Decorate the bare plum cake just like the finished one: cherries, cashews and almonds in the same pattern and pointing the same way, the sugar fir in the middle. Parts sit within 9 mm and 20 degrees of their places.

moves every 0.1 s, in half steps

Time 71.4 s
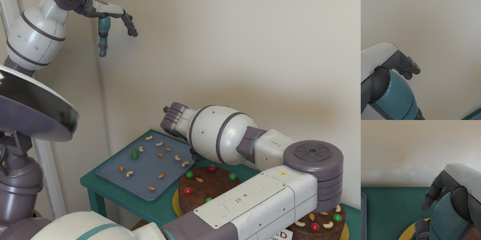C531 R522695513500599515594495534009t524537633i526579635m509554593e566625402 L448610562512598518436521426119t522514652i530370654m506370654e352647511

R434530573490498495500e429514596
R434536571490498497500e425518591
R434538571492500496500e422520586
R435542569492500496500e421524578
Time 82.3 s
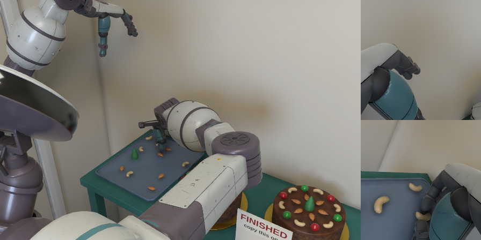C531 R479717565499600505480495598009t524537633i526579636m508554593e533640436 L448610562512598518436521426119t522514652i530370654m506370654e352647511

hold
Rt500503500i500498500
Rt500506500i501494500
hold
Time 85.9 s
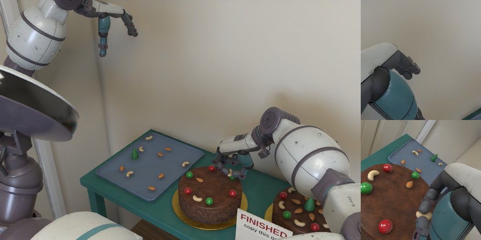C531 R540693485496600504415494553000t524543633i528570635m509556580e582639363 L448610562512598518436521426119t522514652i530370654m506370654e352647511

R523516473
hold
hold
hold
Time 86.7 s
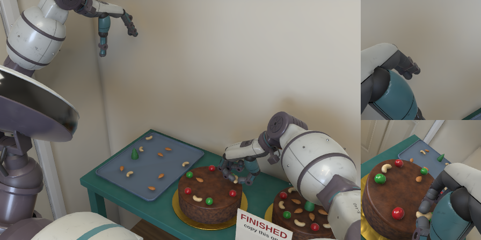C531 R543695482496600503413495550000t524543633i528570635m509556580e583640360 L448610562512598518436521426119t522514652i530370654m506370654e352647511

hold
hold
R501514497500494500500
R501526496500490500500
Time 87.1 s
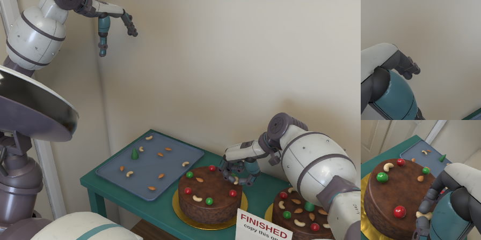C531 R543695481496600503413495548000t524543633i528570635m509556580e583640361 L448610562512598518436521426119t522514652i530370654m506370654e352647511

R499526498
R498516501t501502499i500498499
Rt500501500i500499500
R499500498t500499500i500501500
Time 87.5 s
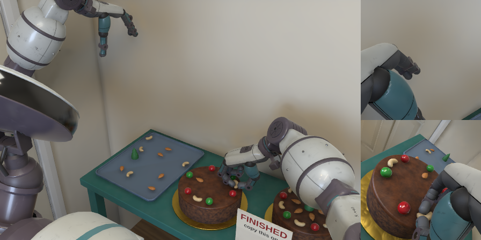C531 R543699481495600503411495546000t524543633i527570635m509556580e582643361 L448610562512598518436521426119t522514652i530370654m506370654e352647511

hold
Rt500498500i500502500
Rt500496500i499505500m500499504
Rt500496500i499506500m500500507
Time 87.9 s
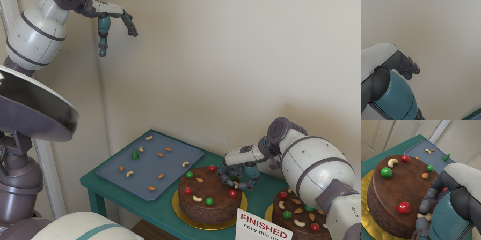C531 R543699481495600503411495546004t524540633i527573635m509555582e583642361 L448610562512598518436521426119t522514652i530370654m506370654e352647511

Rm500500507
Rt500500501m500500507
Rm500499506
R500498500
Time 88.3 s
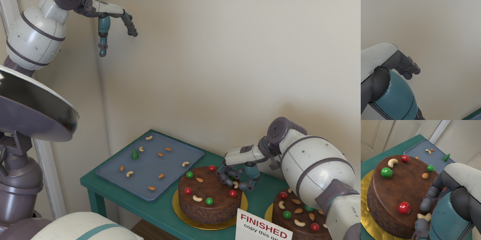C531 R543699481495600503411495546006t524539634i526577635m509554591e583642361 L448610562512598518436521426119t522514652i530370654m506370654e352647511

R500484500
R496468506500498500500t500499500i500501500
R473462526502496499500t500498500i499502500e495482529
R449466547502496499500e488484553
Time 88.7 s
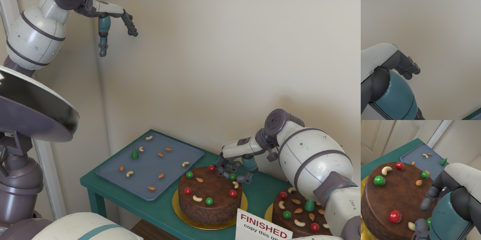C531 R539693485495600504410494544007t524538634i526578635m509554592e582640364 L448610561512598518436521426119t522514652i530370654m506370654e352647511

R433480563501494497500e482490570
R427494570503494497500i500501500e477498575
R425504570504494499500e473502577
R427508570504494499500e470504574
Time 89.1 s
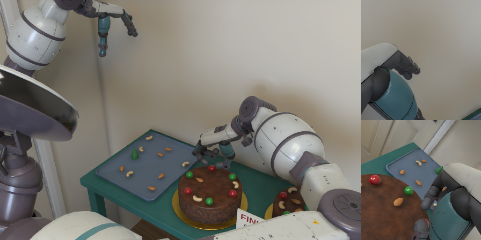C531 R523692499497600505408495540009t524537634i526579636m509554592e577639380 L448610562512598518436521426119t522514652i530370654m506370654e352647511

R426510568506494498500e466506579
R426514568506494498500e463508576
R427516570504494499500e459506573
R425516570504494499500e455510572
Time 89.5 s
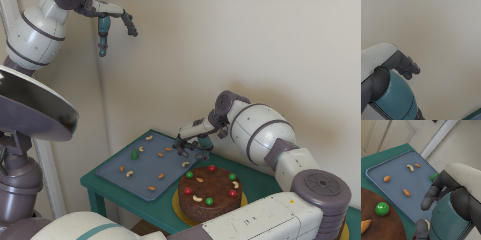C531 R507695515497600507407495535009t524537634i526579636m509554592e569640397 L448610562512598518436521426119t522514652i530370654m506370654e352647511

R426518568506496498500e453514571
R426518568506496498500e449514568
R428520569506494498500e444512570
R427522570506494498500e440510571
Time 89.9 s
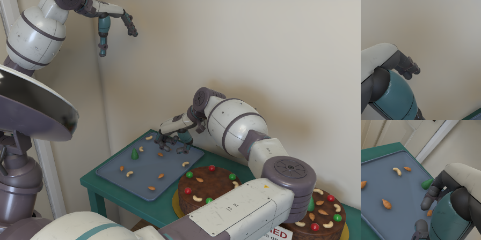C531 R492699530498600510405495531009t524537634i526579636m509554592e557643413 L448610562512598518436521426119t522514652i530370654m506370654e352647511

R427522570506494498500e436512566
R428522567506494500500e432512568
R428522567506494500500e428512563
R428526567506494498500e420516563
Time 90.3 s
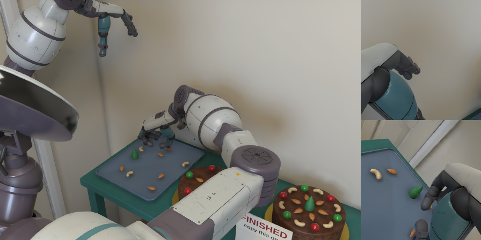C531 R476704544498599512404495527009t524537634i526579636m509554592e542646428 L448610562512598518436521426119t522514652i530370654m506370654e352647511

R428528567506496498500e416514563
R431530564506496498500e414516557
R442528554504496499500e421516546
R459524540504496499500e438512534
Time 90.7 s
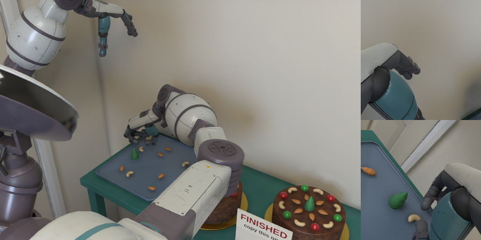C531 R462710557498599514403495523009t524537634i526579636m509554592e523649440 L448610562512598518436521426119t522514652i530370654m506370654e352647511

R480516522
hold
hold
R502498499
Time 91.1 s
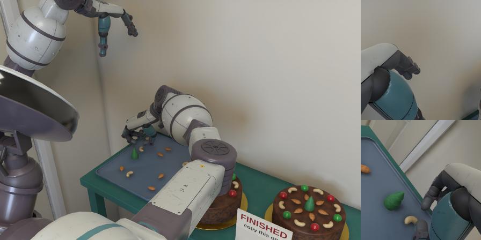C531 R460711559498599515403495523009t524537634i526579636m509554592e519650442 L448610562512598518436521426119t522514652i530370654m506370654e352647511

hold
hold
R498500501
R499500503
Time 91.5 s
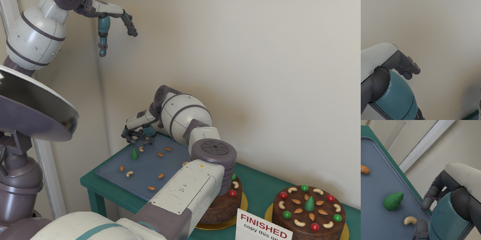C531 R460711559498599516403495523009t524537634i526579636m509554592e519650442 L448610562512598518436521426119t522514652i530370654m506370654e352647511

hold
hold
hold
R499516498
R499530496
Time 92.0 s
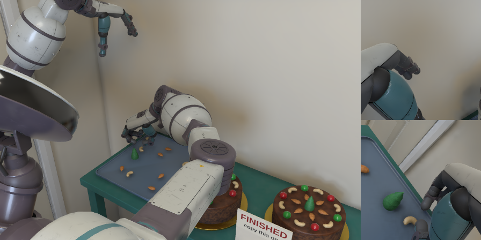C531 R460712559498599516403495523009t524537634i526579636m509554592e518651443 L448610562512598518436521426119t522514652i530370654m506370654e352647511

R499528496
R500514500
R500506500
hold
